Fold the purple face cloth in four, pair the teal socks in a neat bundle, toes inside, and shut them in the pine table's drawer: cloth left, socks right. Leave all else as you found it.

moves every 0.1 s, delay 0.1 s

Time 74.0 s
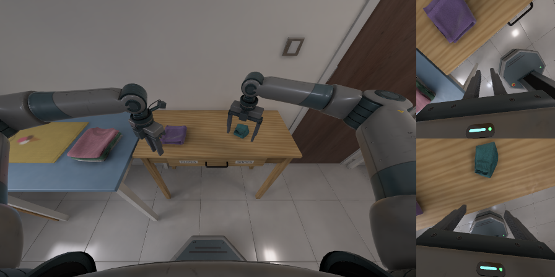C548 R538628368500600500589500454113e612558325 L443626341500600501585501447028e363552310 E500548

R516511540 L557524500510527506500
R517512543 L567528500512531506500
R517511544 L572530500513534506500e572515544
R517511544e481504509 L573530499513535506500e575517540
R516510544 L573531499513535507500e576518535
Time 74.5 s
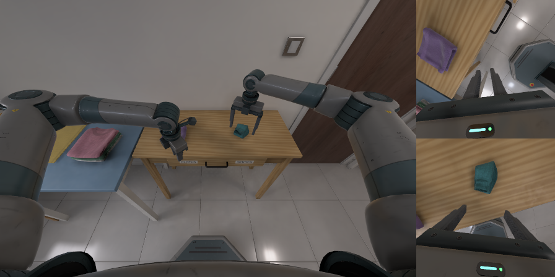C549 R544632384500600499589500454113e608560327 L466636341495599515559515421028e382557324 E500548

R516510544 L573531499513535507500e578521529
R515510542501499499500 L573533500513535506500e577521523
R513509537 L570537503512534506500
R511507531 L565543507511531505500
R507504520 L554553514508522504500
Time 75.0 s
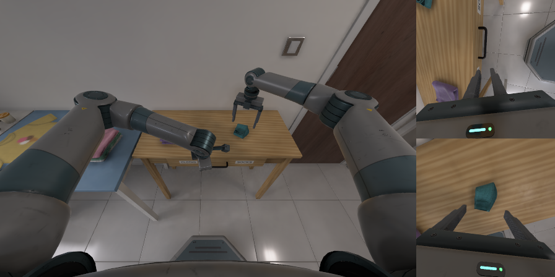C549 R550637401500600499589500454113e599562331 L493649342497594534515534407028e412565336 E500548

L544561520505513502500
L531565524e531540495
R499499500501500500500 L521563525e523537493
L512556524
L506548521
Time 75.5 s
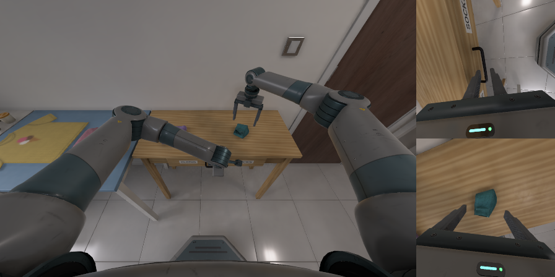C549 R551638405500600500589500455113e595562332 L509673350499592539499539408028e431578336 E500548

L502538517
L499529512500500499472
L499518507
hold
hold
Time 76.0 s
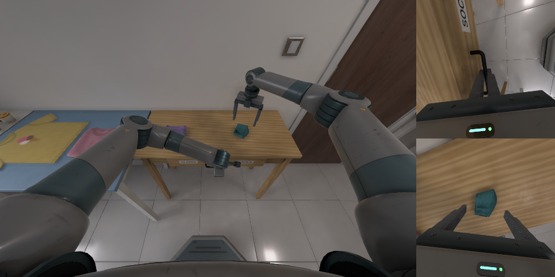C548 R551637405500600500589500454113e596563332 L511684356500592540500540408010e434587334 E500548

L498509498
R500500501 L498509490
L498510478
L498510460495500500500e500511496
L499510440489501500500e500511496
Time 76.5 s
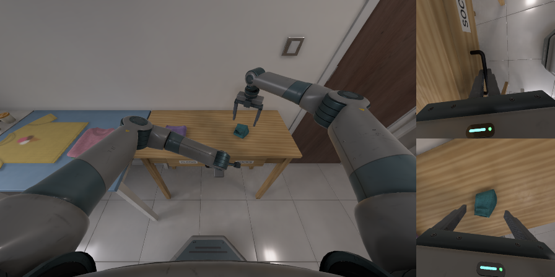C549 R551638405500600500589500454113e595563332 L510684355500591542500542409011e433587334 E500548

L499511427484501500500e500513495
L499511422482501500500e499513495
L499511421482501500500
L499511421483501500500
L499511421486501500500
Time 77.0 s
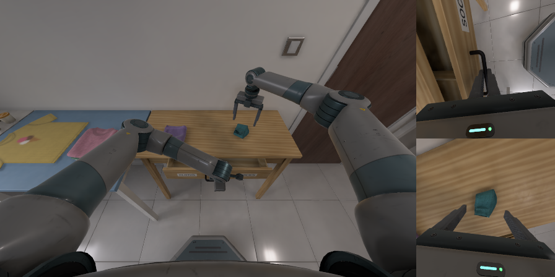C549 R551637405500600500589500454113e596563332 L510684331500596528501528404011e433590333 E500548

L499511422
L499511427e512526489
L499511434e514524489
L499511444
L498512455
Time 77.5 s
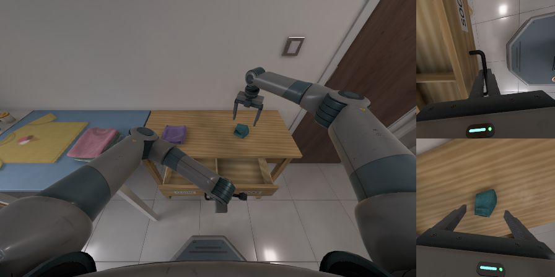C549 R551637405500600500589500454113e596563332 L510685307501598521501521402011e437597330 E500548

L498512468
hold
hold
L498511490
hold
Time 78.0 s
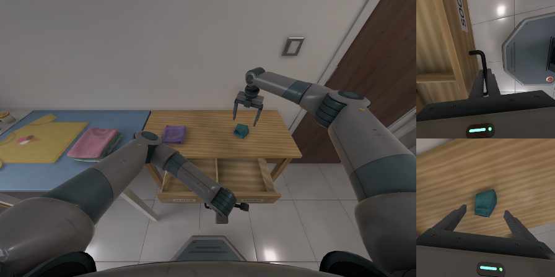C549 R551638405500600500589500454113e596563332 L510685299501598520500520402011e439601328 E500548

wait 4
R499498499
hold
hold
L498509492497501501517
R499499499 L498505491
L498493492
